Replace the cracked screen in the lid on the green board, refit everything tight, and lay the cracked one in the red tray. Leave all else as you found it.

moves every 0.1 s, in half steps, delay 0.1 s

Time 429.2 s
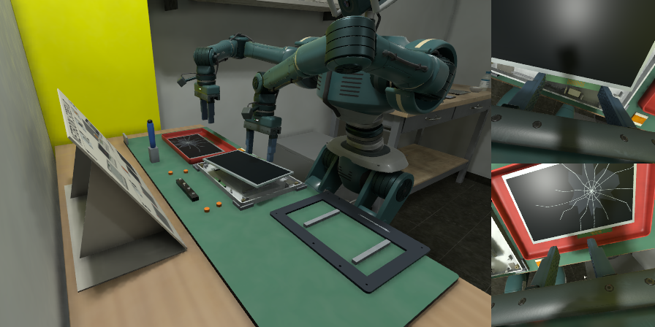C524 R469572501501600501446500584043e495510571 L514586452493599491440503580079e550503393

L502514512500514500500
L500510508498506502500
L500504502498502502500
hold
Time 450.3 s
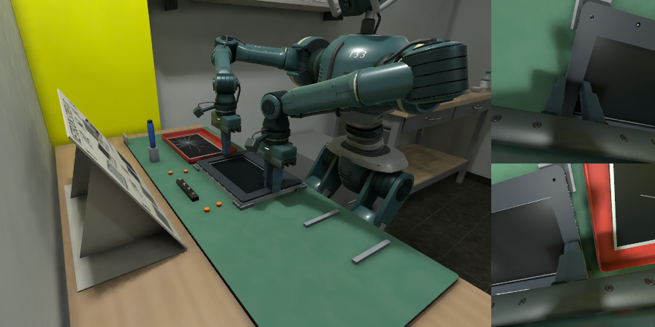C524 R488589463501600500446500584000e484512536 L520591413499600500447500585023e575512365

R500514498
R500512498
hold
hold
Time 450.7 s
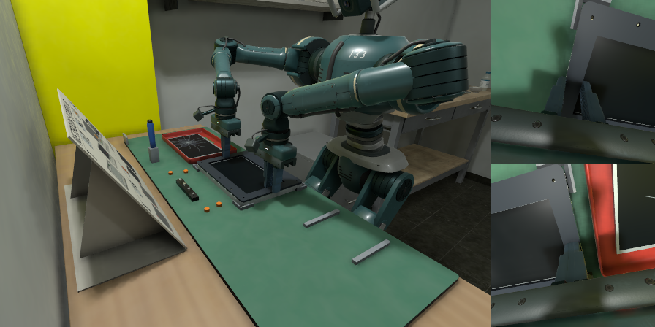C524 R488591463501600500446500584000e483513535 L520591413500600500447500585023e575512365

R500502500
hold
R500504500
R500506500 L500510500
R500510500 L500514500
R500514500 L500518500
R500516500 L500520500
R500516500 L500520500
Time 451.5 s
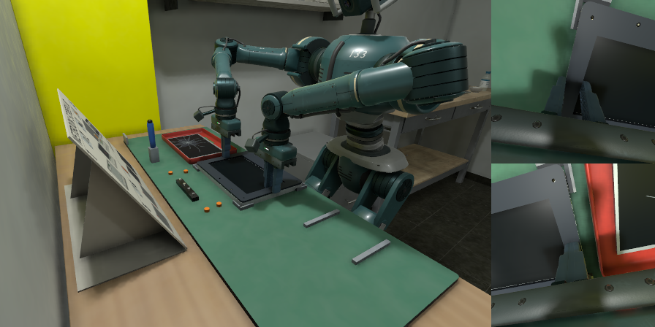C524 R488592463501600500446500584000e483514535 L520591413499600499447500585023e575512365

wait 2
R500520500500500500500 L500524500
R500522500 L500526500
R500524500 L500528500
hold
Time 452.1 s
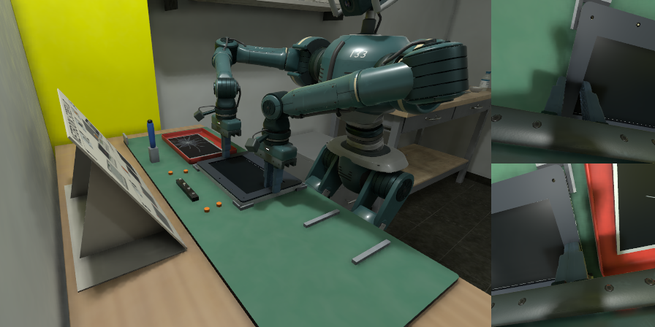C524 R488592463500600500446500584000e483514535 L520591413499600499447500585023e574512365

hold
R500512500 L500514500
R500502500 L500502500
R500500500 L500500500
hold
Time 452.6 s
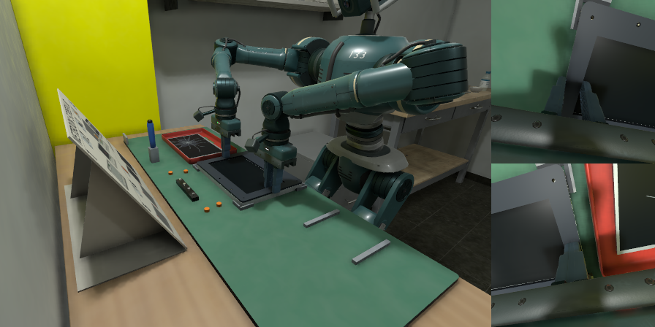C524 R488592463501600500446500584000e483514535 L520591413499600499447500585023e575512365

hold
L500500500500500500519
hold
hold
hold
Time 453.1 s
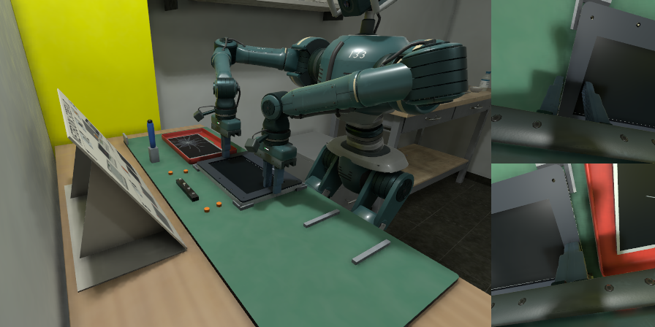C524 R488591463501600500446500584000e483514536 L520591413499600499447500585035e575512365

hold
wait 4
L500492500
L500484500
L500488500
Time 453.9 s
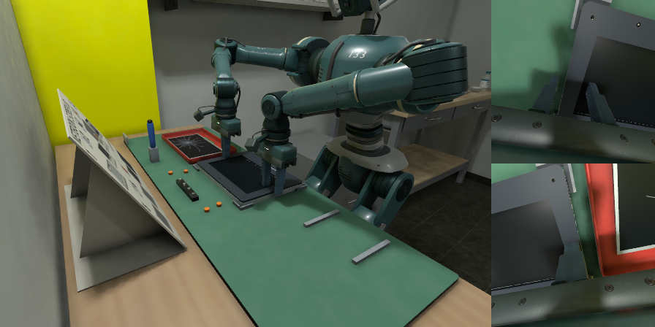C524 R488591463501600500446500584000e483514536 L520591413499600499447500585042e575512365

L500496500500502498500
hold
L500500500500500500460
L500500500500500500460
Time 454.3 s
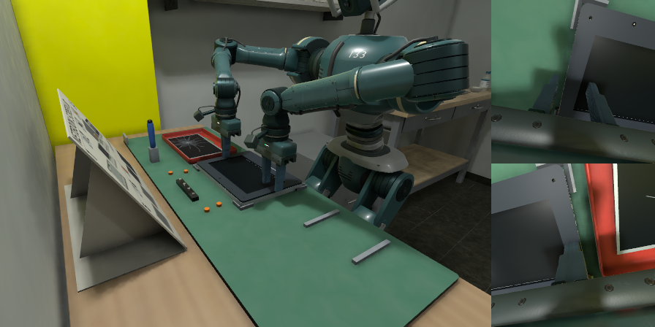C524 R488592463501600500446500584000e483514536 L520589413500600499447501585042e575511365

L500500500500500500460
hold
hold
L500502500500500500460
hold
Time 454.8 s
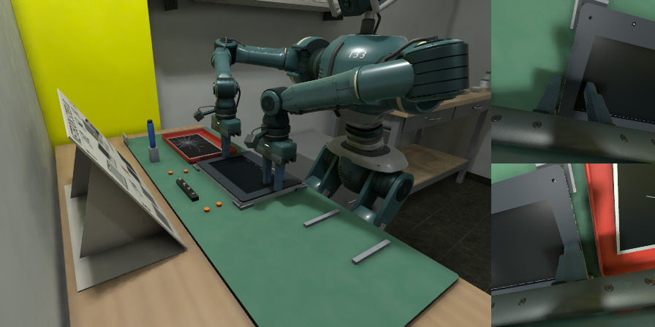C524 R488592463501600500446500584000e483514536 L520589413500600499447501585031e575511365

hold
hold
hold
hold
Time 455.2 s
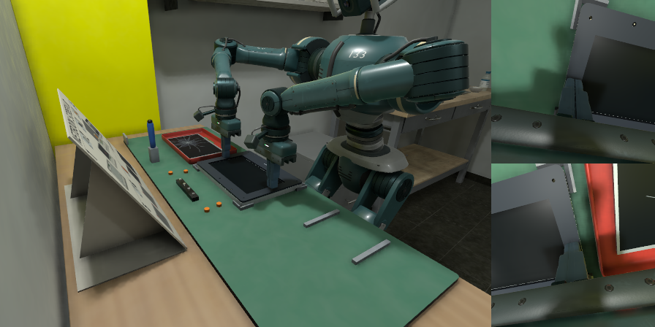C524 R488592463501600500446500584000e483514536 L520589413500600499447501585000e575511365

hold
L500504502
L502508502
L502512500
L500514498
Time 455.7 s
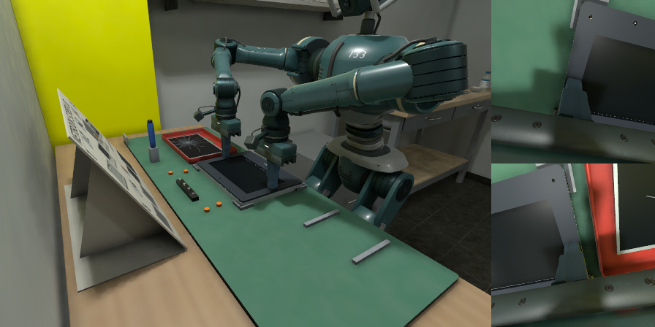C524 R488592463501600500446501584000e483514536 L520590413500600499447501585000e575512365

L500514498
L500516500
hold
hold
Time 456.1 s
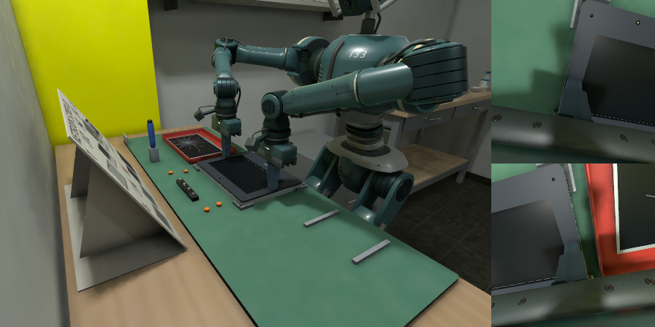C524 R488591463501600500446500584000e483514536 L520591413500600499447500585000e575512365

L500504500
L500496500e502490500
L500494500
L500494500
hold
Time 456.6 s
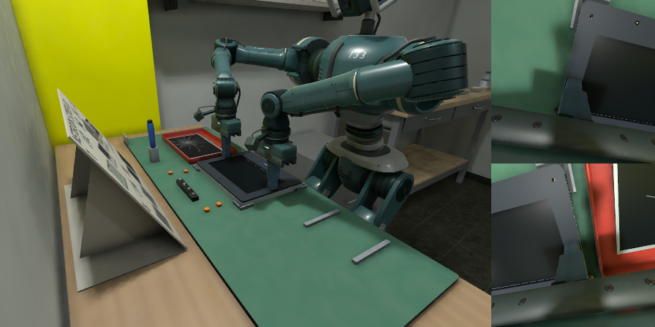C524 R488591463501600500446501584000e483514536 L520590413500600499447501585000e575511366

hold
R500492500 L500494500
R498480500 L496488500500500500522
R488472496e502480500 L480478501
R472470493500500500522 L458472501
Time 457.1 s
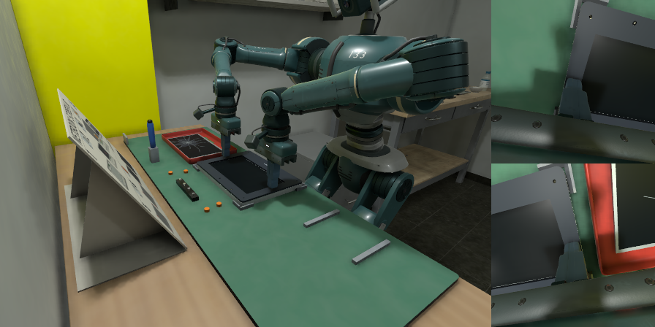C524 R488589463501600500446500584000e483513536 L520589413500600499447501585000e575510366

R449474486 L428478500
R431480480 L406488499
R429486480 L394498502
R435492482 L390502502
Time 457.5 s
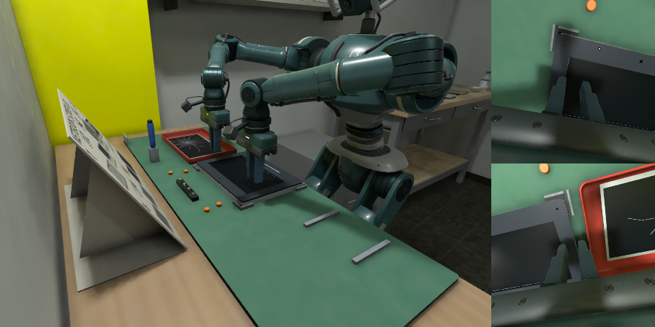C524 R478584460501600500446500584021e484511534 L506584413500600499447501585022e566510372

R447496486 L388504502
R464498489 L388504502500500502500
R482498495 L402506501
L416508501
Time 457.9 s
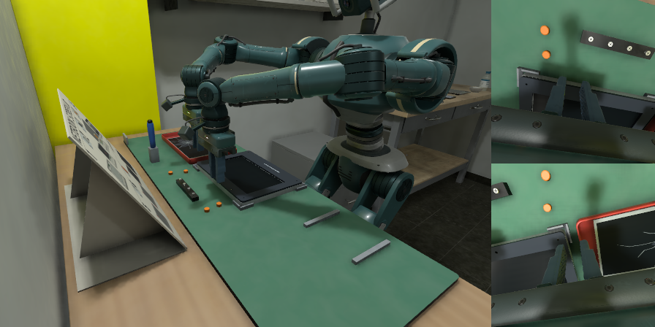C524 R466583457501600500446501584022e483512529 L482585413501600500447501585022e551516387

L434510500
L450516500
L472514499
hold
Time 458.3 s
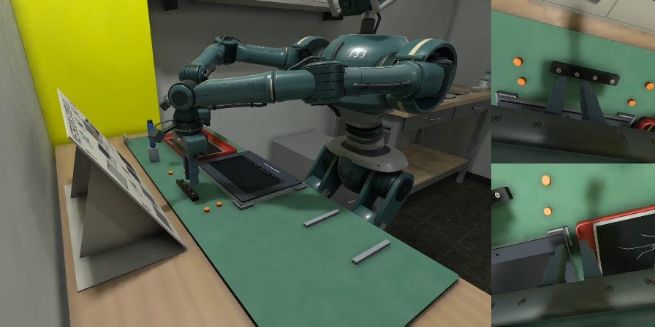C524 R466583457501600500446500584022e483512529 L467587414501600500447500585022e541524408

R500500500
hold
L498500498
hold
